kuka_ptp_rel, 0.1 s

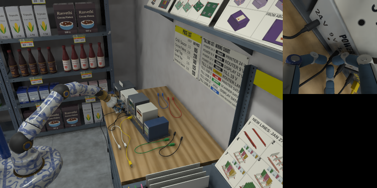R joints -33 55 -1 64 -42 32 125, 726 316 882, 65 -2 -76, 35 -88 32, 13, tips 0 -16 133, 12 7 131, -12 8 132. Torso joints 478. Base. Camera 239 -1099 1790, 38 80 -46, 90 -43 -2

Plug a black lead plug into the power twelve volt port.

PTP_REL {A1 -0.03, A2 -0.45, A3 0.08, A4 0.20, A5 0.11, A6 0.25, A7 -0.16}
GRIP(21.0)
SET_thumb({thumb_x 0.0, thumb_y 0.6, thumb_z -1.1})
